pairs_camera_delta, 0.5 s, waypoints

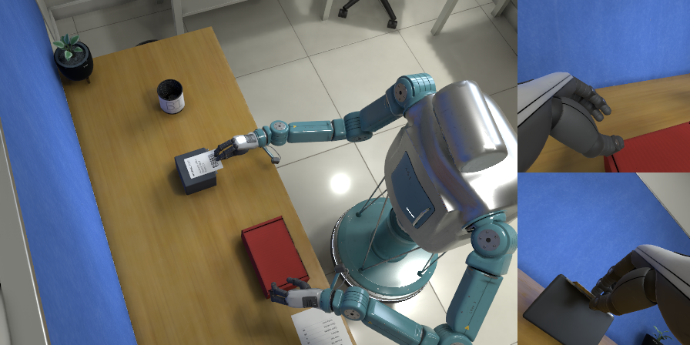R -131 -52 1696, -83 48 27, -41 -21 -89, 0, tips 15 39 126, 21 54 126, 4 54 127. L 69 321 1446, -47 -19 86, 87 -26 42, 35, tips 15 -22 125, 21 -72 125, 4 -72 125. Base. Camera 1600, 6 -42 -90

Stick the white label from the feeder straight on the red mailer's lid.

R: position x=+1 y=-1 z=+0 grip=-1 thumb thumb_x=+1 thumb_y=+13 thumb_z=-5 index index_x=-1 index_y=-7 index_z=-3 middle middle_x=+0 middle_y=-1 middle_z=-3 | L: position x=+0 y=+0 z=+0 grip=-1 thumb thumb_x=+0 thumb_y=+0 thumb_z=+0 index index_x=+0 index_y=+1 index_z=+0 middle middle_x=-1 middle_y=+0 middle_z=+0 | base forward=+0 left=+0 turn_left=+0.0
